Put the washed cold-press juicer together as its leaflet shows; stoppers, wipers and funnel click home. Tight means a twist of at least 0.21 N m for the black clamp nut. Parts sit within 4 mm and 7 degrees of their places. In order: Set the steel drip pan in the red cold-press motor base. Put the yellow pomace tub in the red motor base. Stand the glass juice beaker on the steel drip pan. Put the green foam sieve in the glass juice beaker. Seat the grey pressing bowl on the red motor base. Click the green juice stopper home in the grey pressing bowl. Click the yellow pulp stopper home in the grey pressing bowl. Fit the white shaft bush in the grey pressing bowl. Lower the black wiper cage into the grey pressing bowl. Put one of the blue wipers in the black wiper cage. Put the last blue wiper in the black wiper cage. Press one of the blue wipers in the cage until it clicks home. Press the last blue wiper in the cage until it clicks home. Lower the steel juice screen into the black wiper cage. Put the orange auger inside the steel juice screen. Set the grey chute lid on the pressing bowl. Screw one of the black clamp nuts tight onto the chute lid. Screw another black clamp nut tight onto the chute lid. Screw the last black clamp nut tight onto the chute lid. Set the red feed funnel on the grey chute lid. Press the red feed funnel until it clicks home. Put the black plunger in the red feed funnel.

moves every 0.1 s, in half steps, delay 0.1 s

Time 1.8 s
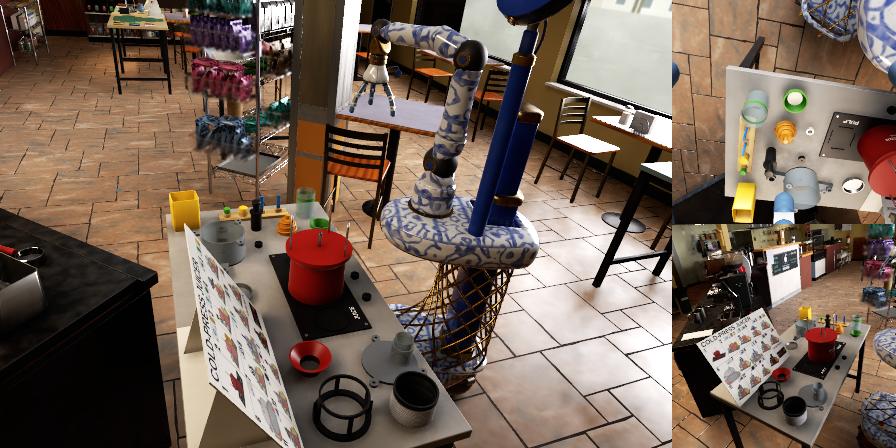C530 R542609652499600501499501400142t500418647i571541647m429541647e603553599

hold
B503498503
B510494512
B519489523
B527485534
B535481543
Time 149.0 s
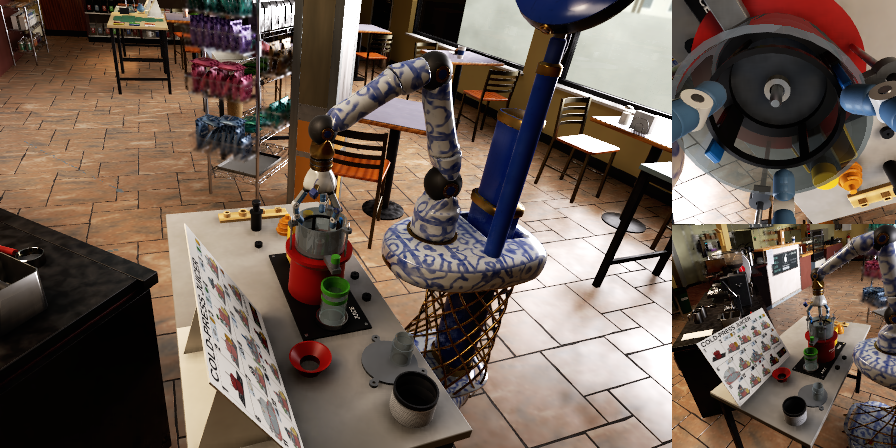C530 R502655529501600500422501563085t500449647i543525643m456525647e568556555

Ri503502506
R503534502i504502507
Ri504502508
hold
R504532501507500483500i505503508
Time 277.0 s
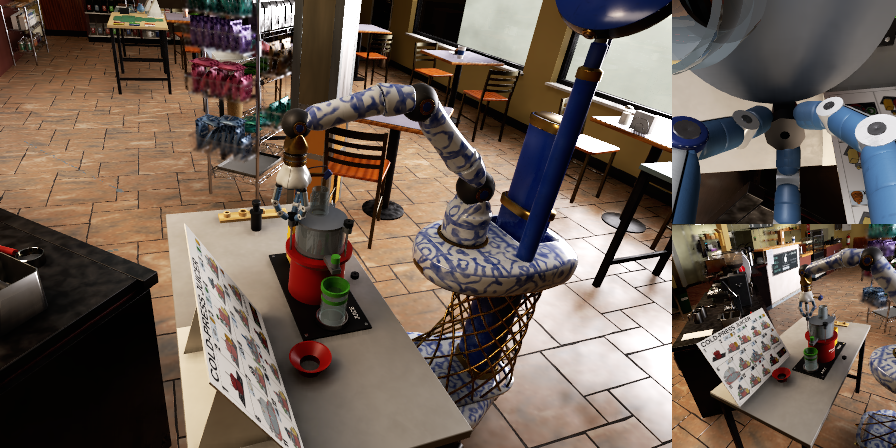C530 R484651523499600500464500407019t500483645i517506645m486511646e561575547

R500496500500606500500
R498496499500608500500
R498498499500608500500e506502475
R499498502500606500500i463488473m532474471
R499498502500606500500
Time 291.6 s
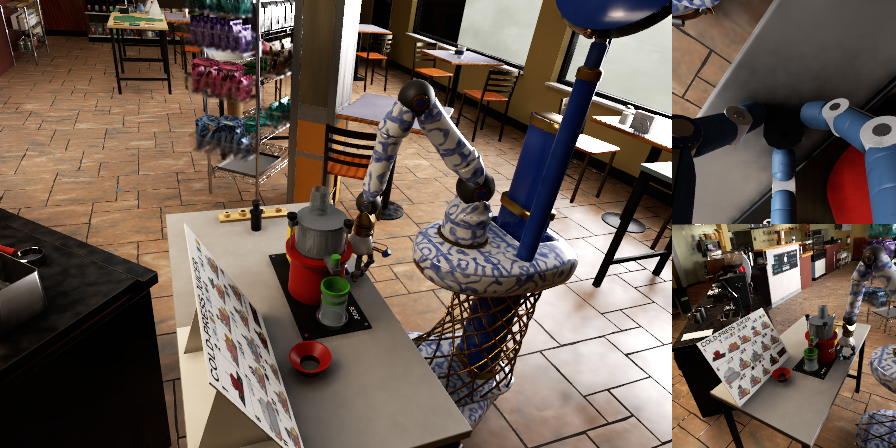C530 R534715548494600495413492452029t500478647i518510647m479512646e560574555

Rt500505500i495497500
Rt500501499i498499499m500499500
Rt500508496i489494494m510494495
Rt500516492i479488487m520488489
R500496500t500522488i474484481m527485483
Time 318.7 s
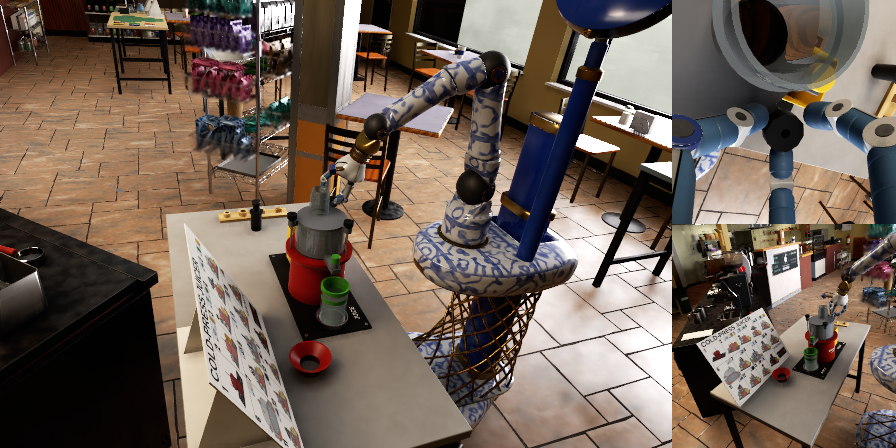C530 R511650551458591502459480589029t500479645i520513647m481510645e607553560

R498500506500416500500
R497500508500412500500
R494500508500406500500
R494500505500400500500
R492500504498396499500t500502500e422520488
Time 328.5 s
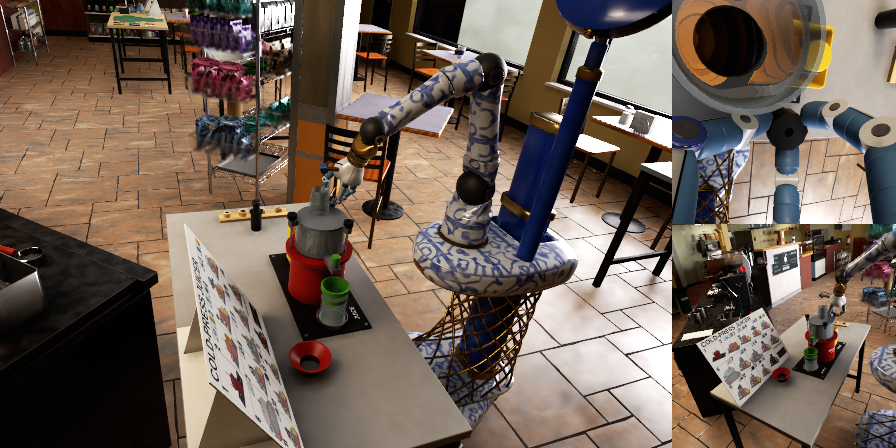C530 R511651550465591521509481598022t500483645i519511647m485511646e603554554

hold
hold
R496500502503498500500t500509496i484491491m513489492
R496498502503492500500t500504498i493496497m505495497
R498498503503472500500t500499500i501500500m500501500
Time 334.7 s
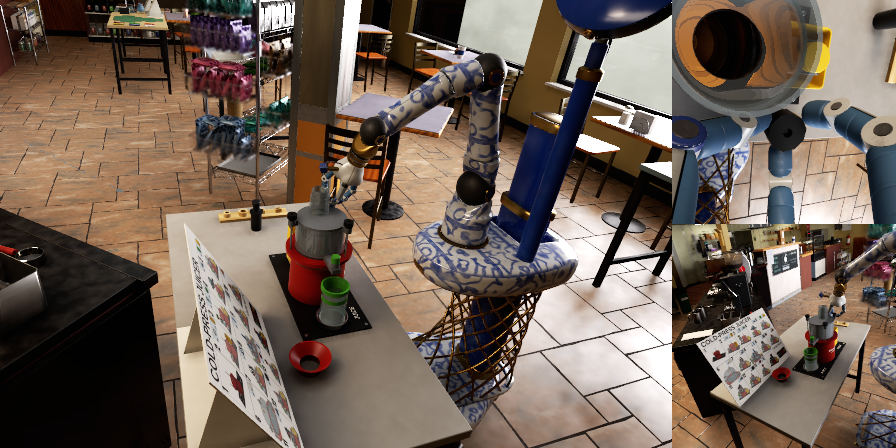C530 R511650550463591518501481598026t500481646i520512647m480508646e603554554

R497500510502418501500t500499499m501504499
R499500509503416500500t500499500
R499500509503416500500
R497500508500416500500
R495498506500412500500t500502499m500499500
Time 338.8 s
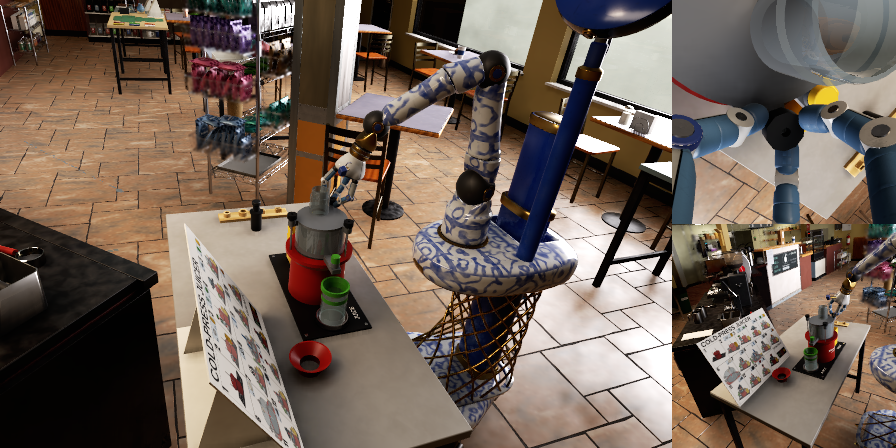C530 R511651551459591496448480583022t500480645i517511646m486511646e607553560

R499498492502586501500i486490492
R496498492502578501500
R495500494502560501500
R496500495502538501500t500507497i485489491
R497500498502516501500
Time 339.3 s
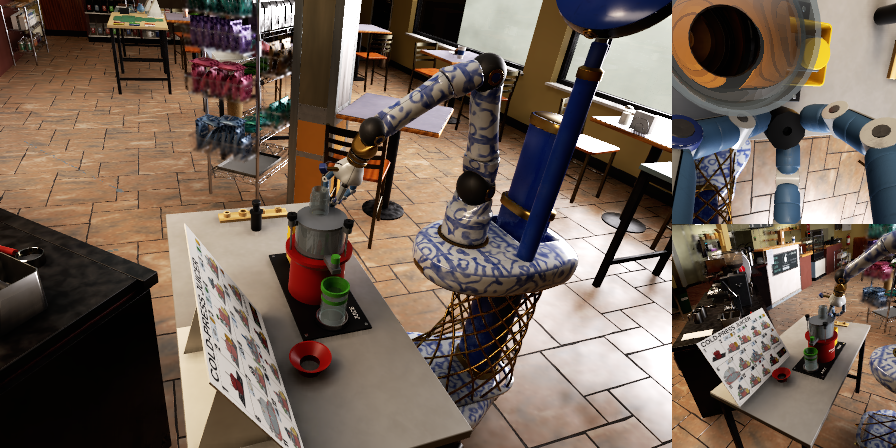C530 R512651550466591522511481598022t500481644i517511646m487511646e602554554

hold
hold
R495498496502498501500t500506498i489492493m511491493
R495496496502492501500t500502499i496497498m504497498
R497496498502472501500t500499500i501500500m500501500
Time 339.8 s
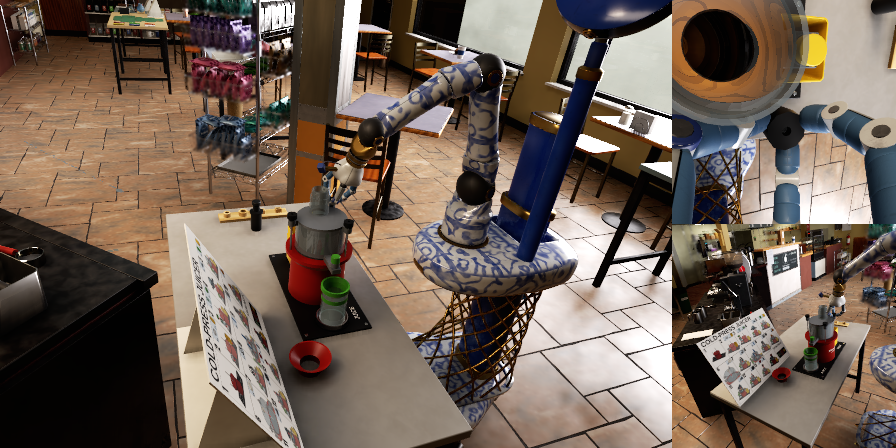C530 R511651550466591522512481597023t500481644i516512646m485511646e602554553

R497496500500450500500t500499500i502500500m500501500
R499498502500432500500t500498500i503500500m500500499
R499500504500420500500m501500499
R499498504499418502500t500500499
R498498506499418502500t500502500
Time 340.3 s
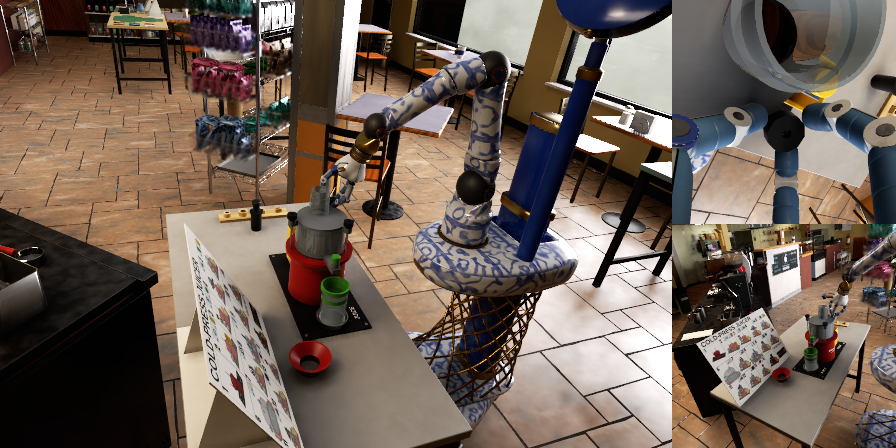C530 R511650550459591498452480586028t500479644i519512646m482513647e607553559

R498500506502416501500m504499499
R496502505502412501500
R495500504500410500500m501499500
R495500504500404500500t500502499
R493500503500396500500
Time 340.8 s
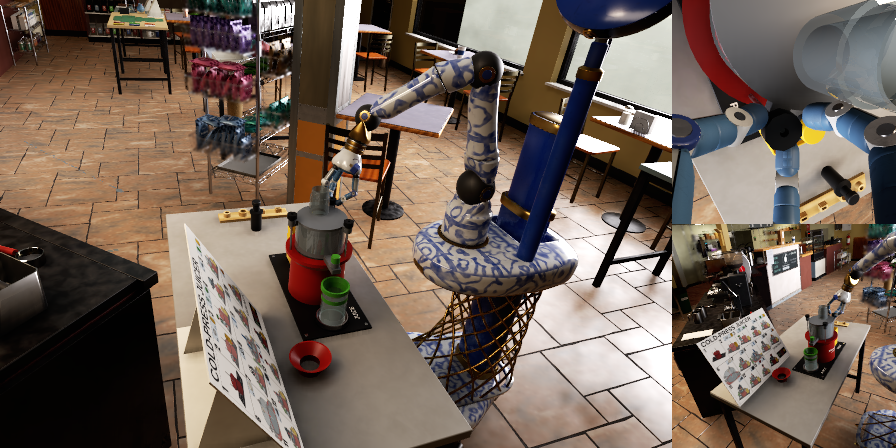C530 R511650551472591470405478523026t500478645i517513645m484512647e598554559

R493502500500392500500t500504499
R493502500500392500500t500504498i504500501
R493502500501392498500t500505498e414538489
R493502500501394498500
R492502497500394500500t500505498
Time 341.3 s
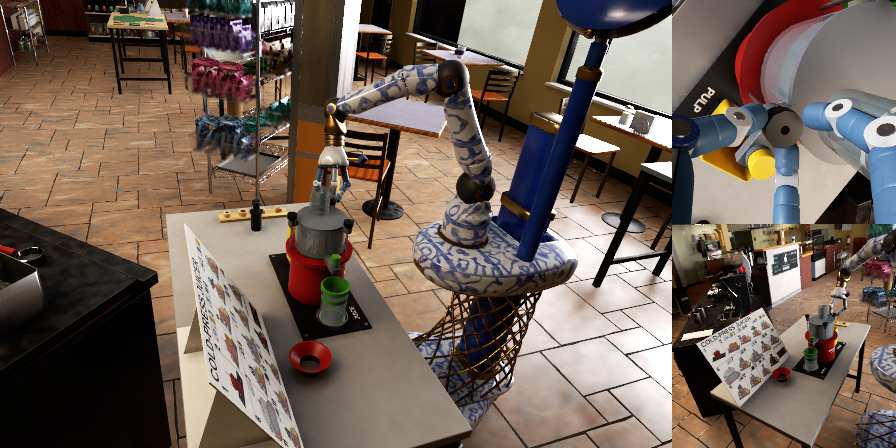C530 R510650551510592461430479432027t500479645i519512646m484512647e577563557

R494502495500392500500i499500500
R495502494501410498500t500505498
R496502495501436498500t500505498i499500500
R500500497500462500500
Rt500505498
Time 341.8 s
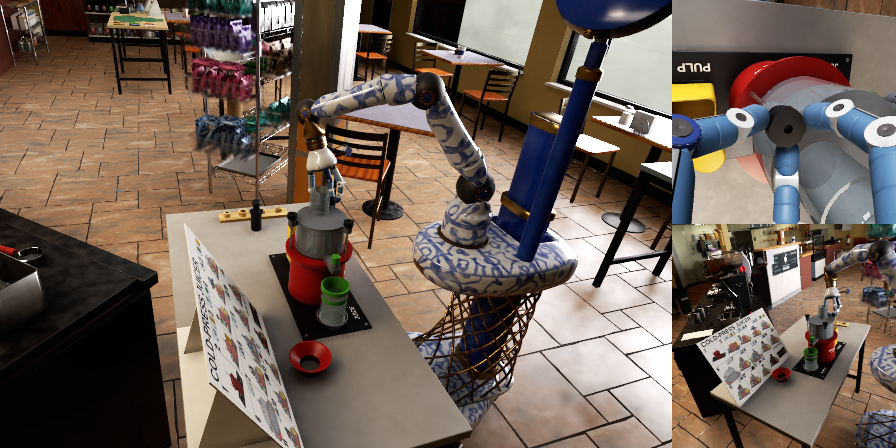C530 R510651551533592477491479403026t500481644i519513646m484512646e566570556

R500500497503496500500
hold
hold
R501500498t500501500i501498500m499498500
R501502498500502500500t500496502i501499500m503495500
R504502498500504500500t500495502
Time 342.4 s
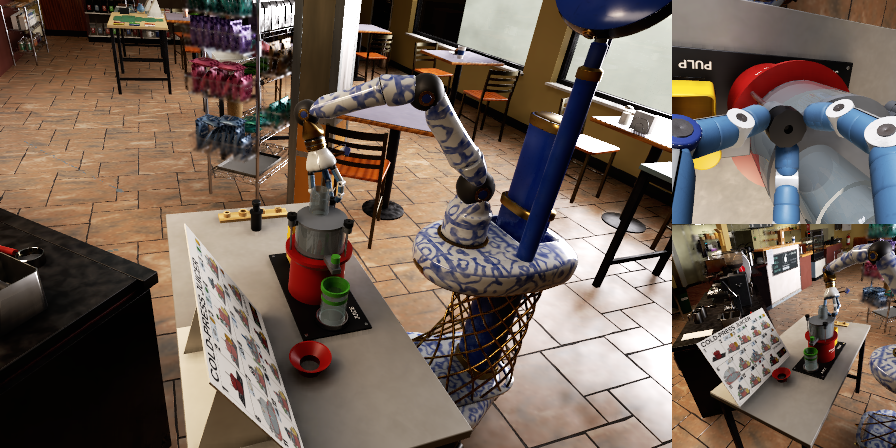C530 R510651551533592478493479402026t500480645i520513646m484511647e566570555

R503500500501504498500m504497500
R502500501501508498500t500503499i495496498m505497497
R503500502500524500500t500514495i484490492m516490490
R505500504500544500500t500522490i474485484m526485481
R506500505502570501500t500523488i472484481m529483477
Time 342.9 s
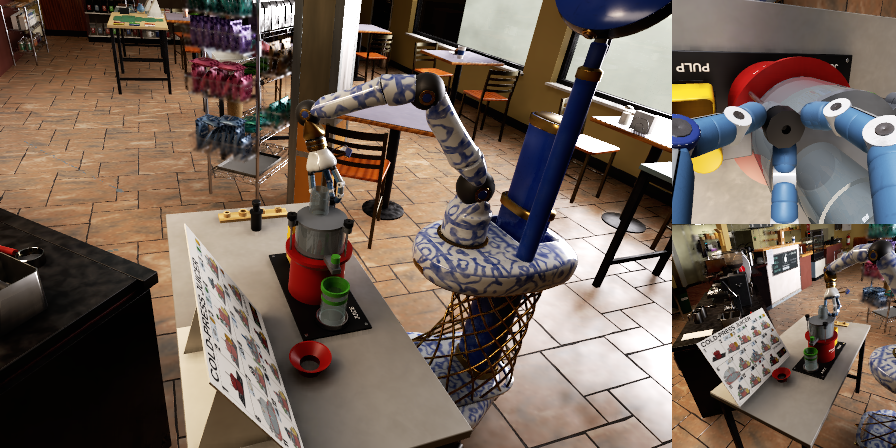C530 R510651550531592474483479404023t500479646i518510645m486509646e567569556

R506500505501590498500m528482477
R508498503500598500500m527482478
R509498501500600500500
R510498500498600499500
R508498499498594499500
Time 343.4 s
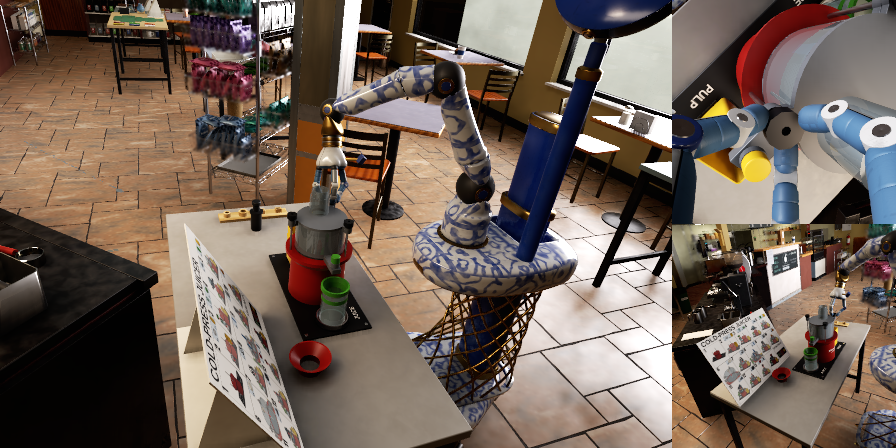C530 R510651551499591460414478454021t500480645i516510645m487509646e584559558

R507498497500574500500
R507498497500550500500
R505498496498526499500
hold
hold
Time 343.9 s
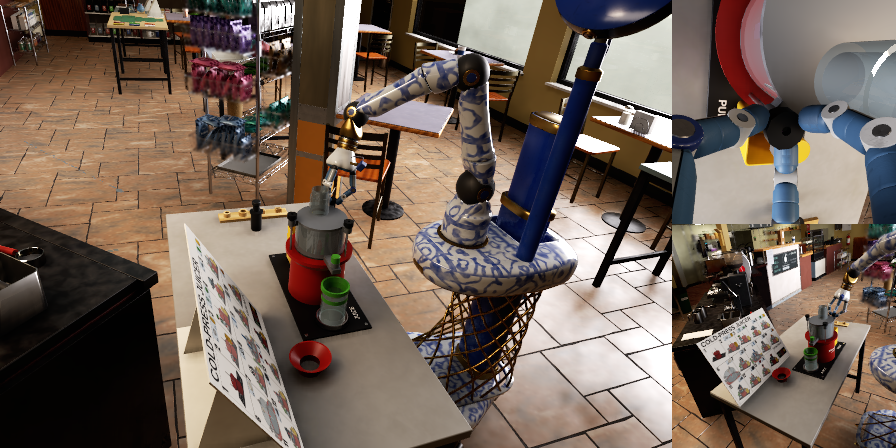C530 R511651551479591464402478502021t500480645i516511645m487509646e594556558

R504498495500518500500
R504498495500536500500
R506498495500552500500
R505498494501560498500m527481478
R505498494500550500500
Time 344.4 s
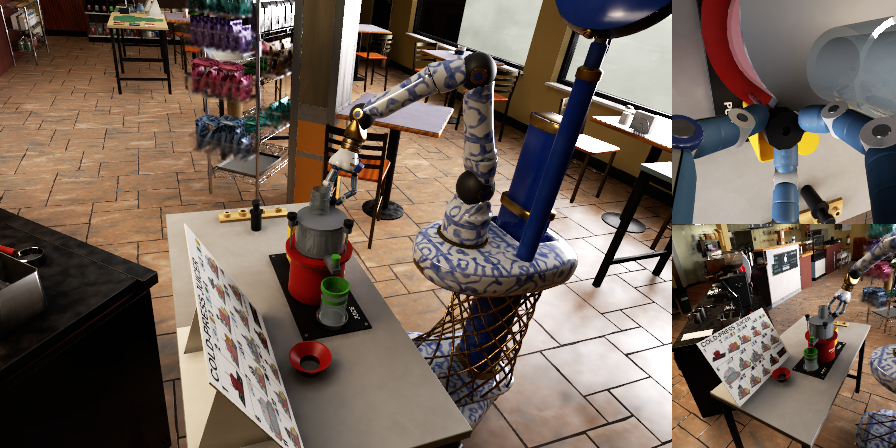C530 R511651551470591472407479531021t500480645i516511645m487509646e601554559

R503498492500534500500
R502498494500516500500
R502498494500504500500
hold
hold
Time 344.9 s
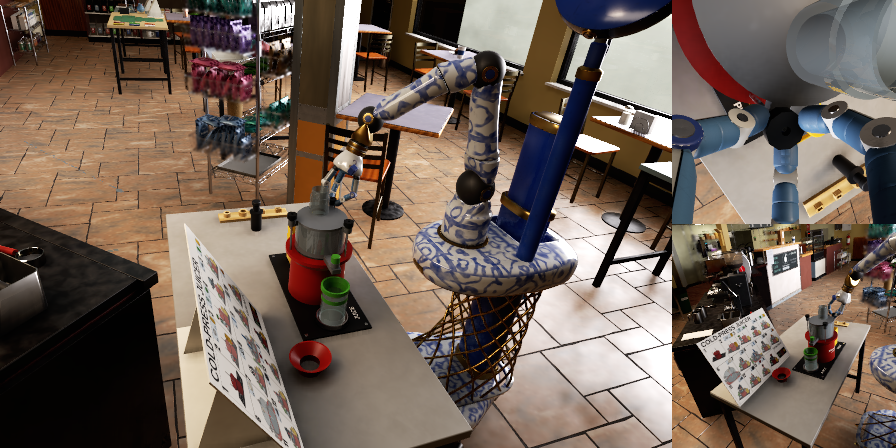C530 R511651551464591479416479551021t500480645i516511645m487509646e604553560

R502498494500516500500
R502498494500536500500
R503498492500552500500
R501498491500560500500
R501498491500550500500m526480479
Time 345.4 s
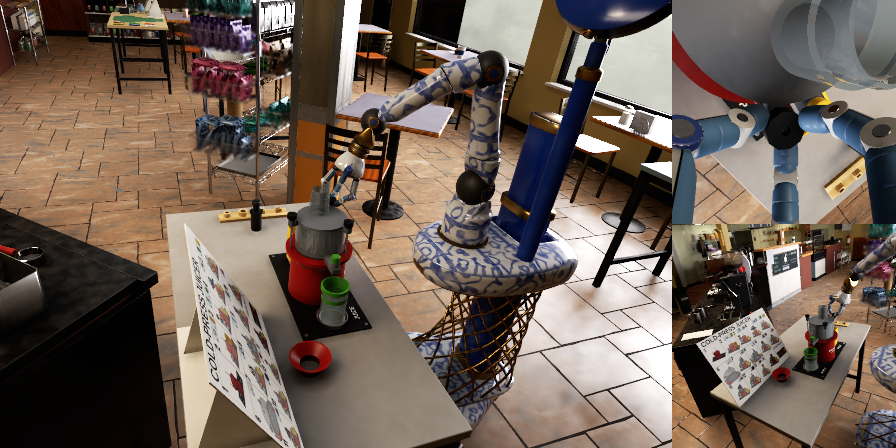C530 R511651551461591488431479569021t500480645i516511645m487509646e606553560

R500498493499534502500
R500498493500518503500
hold
R499498494500500500500
hold
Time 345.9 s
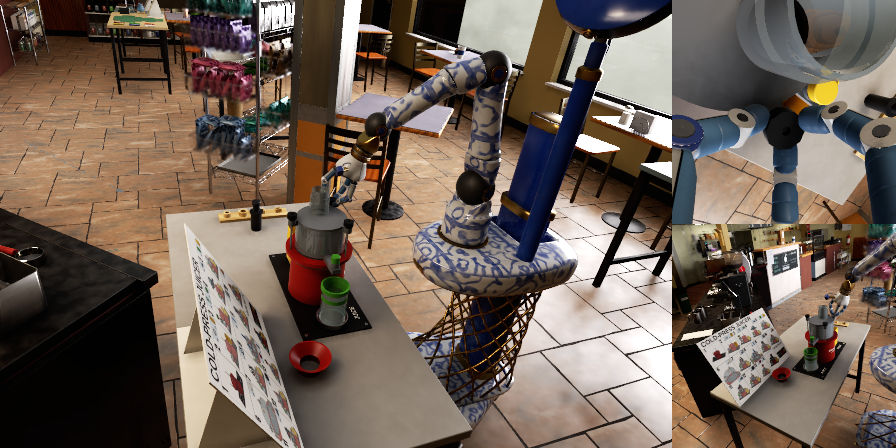C530 R511651551458591499453479586021t500480645i516511645m487509646e607553560

hold
Rt500516492i480487487m521485485
Rt500506498i493495497m508494496
Rt500499500i501500500m499500500
Rt500499500i501500500m499500500
Rt500498500i501500500m499500500
Rt500497500i502500500m500500499
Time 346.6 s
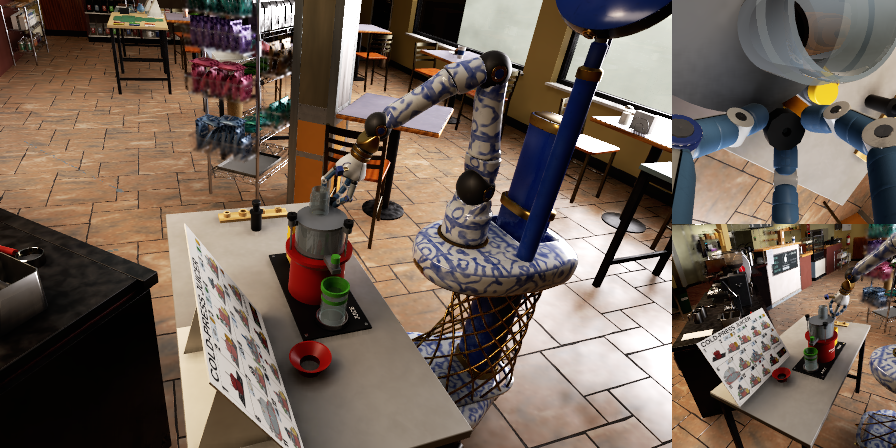C530 R511651551458591499453480586025t500479645i517512646m484511647e607553559

Rt500496500i503501500m499500499
Rt500496500
Rt500496500i501500499m500499499
Rt500496501
R500500500501498498500i499500500
R497498500501494488500
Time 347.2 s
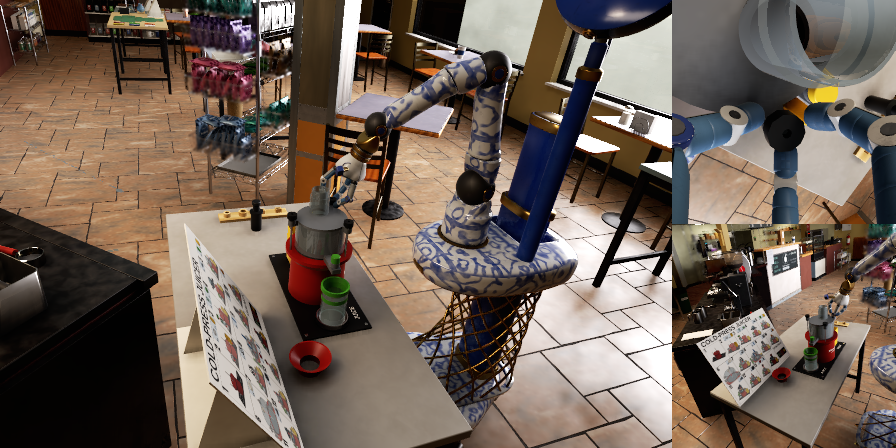C530 R511651550458591499453480586030t500476644i520513645m482512646e607553559

R497496500501488481500
R496496499502482474500
R496498499502478470500t500501500
R493500500505478469500t500503500
R493500500507478470500t500504500e443518466
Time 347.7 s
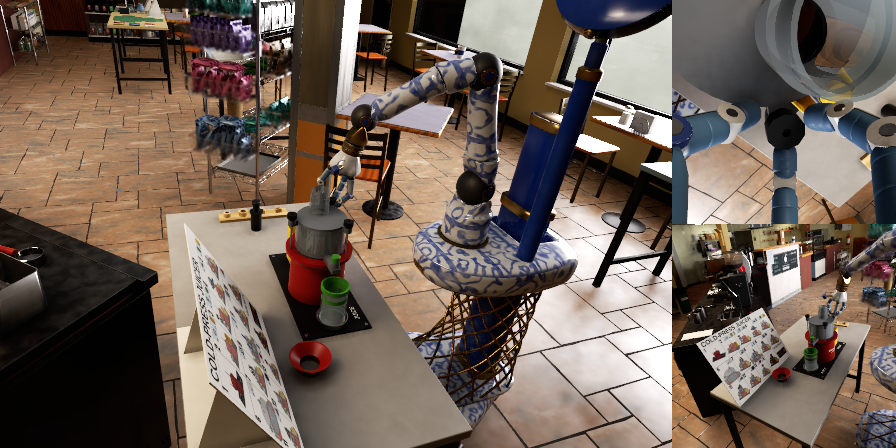C530 R511650550476597496439488578031t500474645i519513645m482511646e599555556

R496502499506482472500m501500500
R497502498506488477500
R497502500504494488500
R500502500
hold
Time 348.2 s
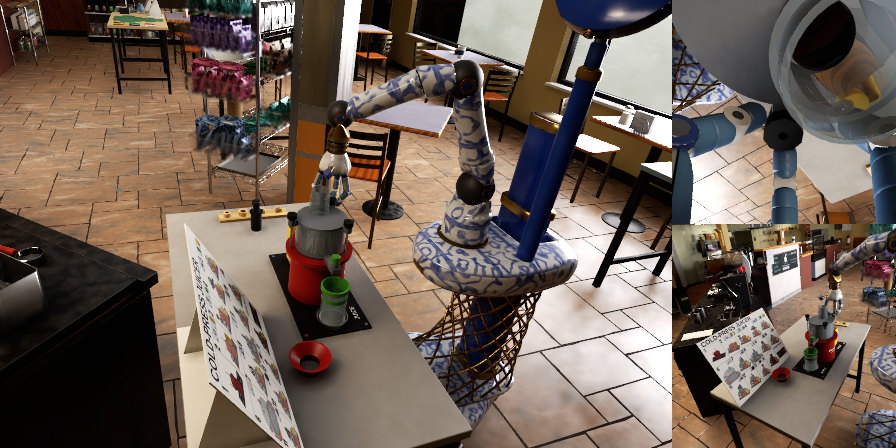C530 R511651550499600500427499568029t500478645i519513645m482511646e587559549

Rm502500500
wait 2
Rt500502501i499497501m498499500
hold
Rt500503501i498497501
Rt500504500i497498500
Rt500505500i496498500
